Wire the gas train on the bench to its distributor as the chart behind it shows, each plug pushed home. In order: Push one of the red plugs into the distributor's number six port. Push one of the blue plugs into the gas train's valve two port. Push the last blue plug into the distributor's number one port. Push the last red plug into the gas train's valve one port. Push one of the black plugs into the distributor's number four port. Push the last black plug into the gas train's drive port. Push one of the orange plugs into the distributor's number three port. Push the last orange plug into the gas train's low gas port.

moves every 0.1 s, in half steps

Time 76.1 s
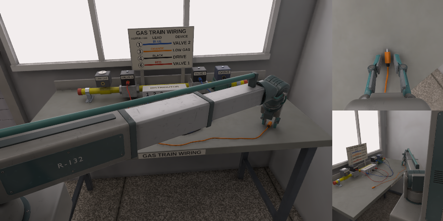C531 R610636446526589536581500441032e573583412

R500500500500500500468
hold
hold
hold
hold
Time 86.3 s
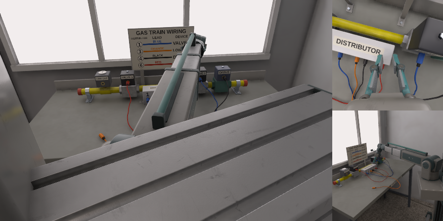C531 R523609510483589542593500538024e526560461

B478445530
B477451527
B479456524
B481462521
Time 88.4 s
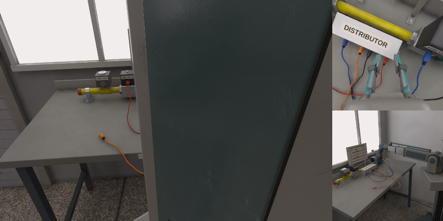C531 R518609501478589539586500550032e531561454

R400502417498494499500
R400502417
R400502417498496501500
R400500417498496501500
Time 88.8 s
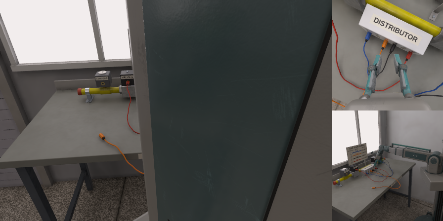C531 R500610486477590537585499553032e516561440

R400500417498494501500
R400500417
R400502417498494501500
R400502417498494501500
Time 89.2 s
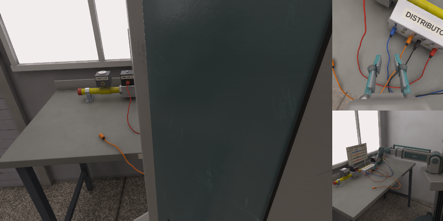C531 R481610471477590536583500555032e501561426

R400502417
R400500417500496500500
R400500417500494500500
R400502417498494501500
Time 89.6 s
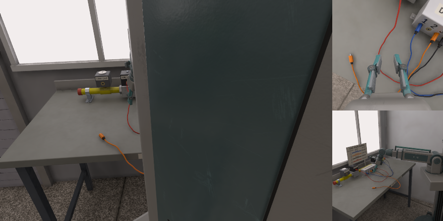C531 R463610455476591535582499558032e487561413

R400506417498494501500
R400508417
R402516418498496501500
R405526422498494501500
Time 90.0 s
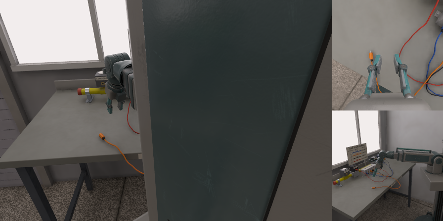C531 R445611440475591534580500560032e473562401

R421548434
R439566450498496501500
R468568471498496501500
R486558487
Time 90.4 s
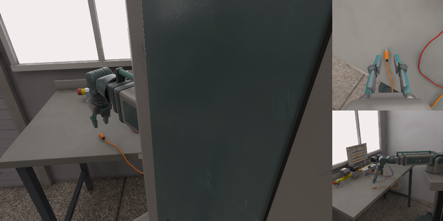C531 R433622430475591532578500562032e464570393

R498540499
R500526500
hold
hold
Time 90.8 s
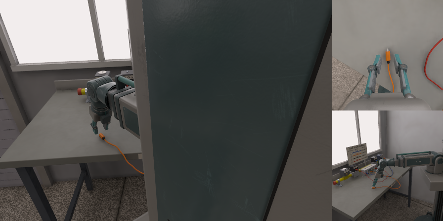C531 R432627430474591532578500563032e464575393

R500502500
hold
hold
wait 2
R502512499
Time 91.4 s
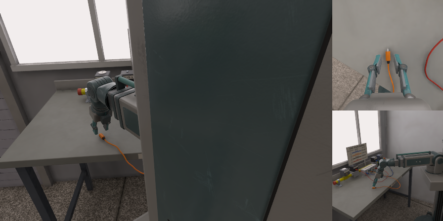C531 R432628430474591532578500563032e464575393

R502526499
R502534499
R500534500
R500528500
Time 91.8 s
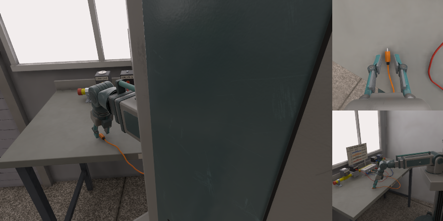C531 R433633430474591532578500563032e464579393

R500520500
hold
hold
hold
R500500500499500498468
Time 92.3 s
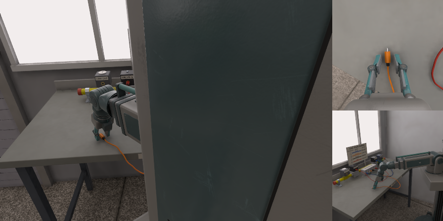C531 R433635430474591532578500563032e464581393

hold
R500502500
hold
hold
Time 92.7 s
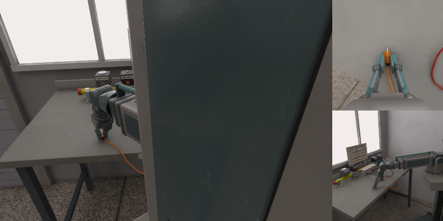C531 R433636430475591532578500563014e464581394

hold
hold
hold
R501480502500502500500
R499458504500504500500
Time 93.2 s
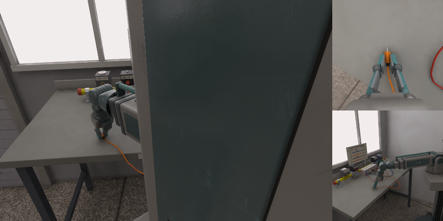C531 R433634430475592532578500562014e464580394

R496424518500512500500
R490404534501520502500
R484400558500526500500
R480412580500528500500
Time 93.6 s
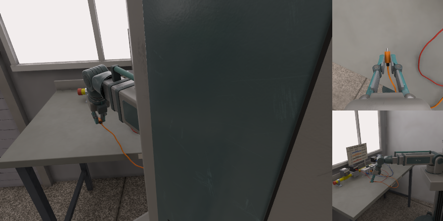C531 R431617437479592534585500552014e461568397

R474432600500530500500
R471450611502530499500
R469468618502528499500
R469482620502528499500
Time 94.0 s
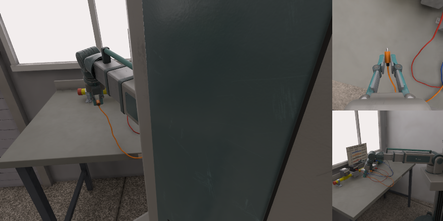C531 R426609457486591538593500536014e451559414

R470490622500528500500
R470494622500528500500
R472498623500528500500
R474502621502528499500
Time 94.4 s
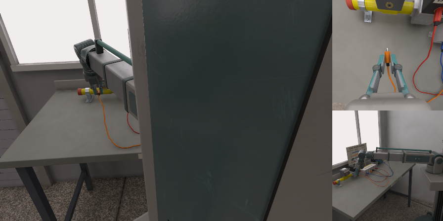C531 R420608479493592539598500518014e441558435

R479506609502524499500
R483510593502520499500
R492512570
R496512549
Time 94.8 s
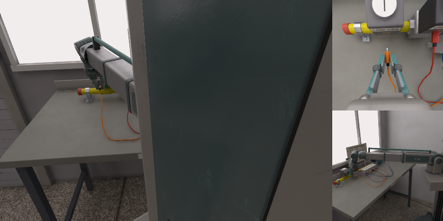C531 R418610495497591540600499507014e434559451

R499510529
R498506515
R498504507
hold
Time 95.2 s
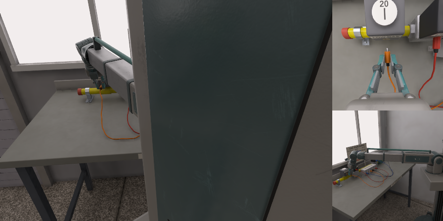C531 R417611498497591541600500507014e433560455

R501500502
hold
hold
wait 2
R499502511
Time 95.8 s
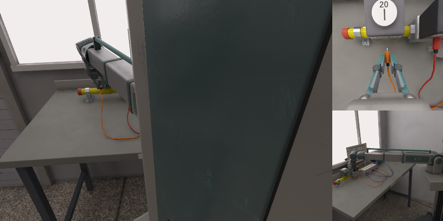C531 R417611499497591541600500507014e433560455

R497502521
R497502528
R496500526
R497498521
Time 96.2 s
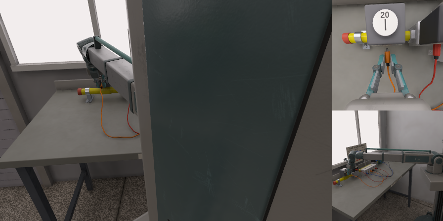C531 R417611503497591541600500507014e433561459

R497500521
R498500523
R498500525502500501500
R498500525
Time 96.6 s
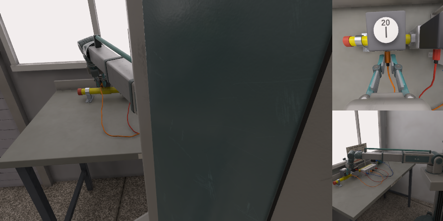C531 R416611506497592540600500508014e432561463

R498502525
hold
hold
hold
hold
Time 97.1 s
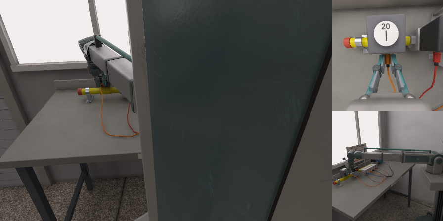C531 R416611507497592540600500508014e432561464

R499500513
R500500508
R501500504502500499500
R501500498
hold
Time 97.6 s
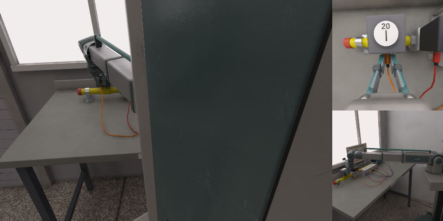C531 R416611507497591540600500508014e432560464

R501500498
hold
hold
R501500498500500500510
hold
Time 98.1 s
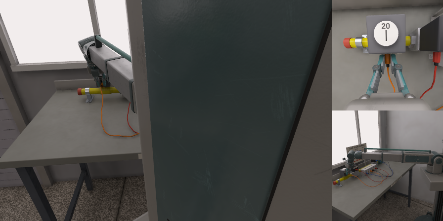C531 R416611507497591541600500508016e432561463

hold
hold
hold
hold
R501478489
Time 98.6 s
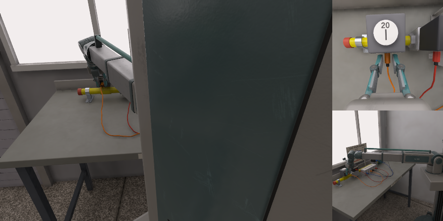C531 R416611507497591541600500508024e432561463

R502454477500500500534
R503424458
R504406443
R505398431
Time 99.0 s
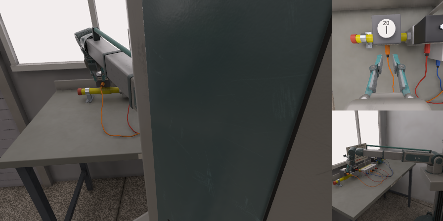C531 R417599500497591541600500508029e433551457

R505402424
R506418428
R505436439
R503458458
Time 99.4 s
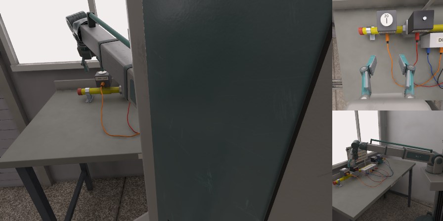C531 R418584487497591541600500508058e435537445

R501474473
R500488485
hold
hold
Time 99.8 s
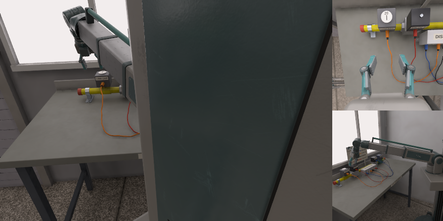C531 R418580483497591541600500508058e435534441

hold
hold
hold
hold
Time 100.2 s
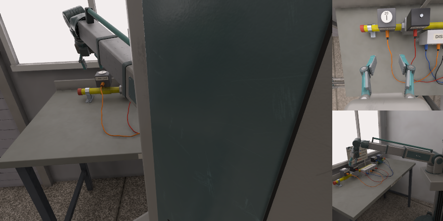C531 R418580484497591541600500508058e435534441

hold
hold
hold
hold
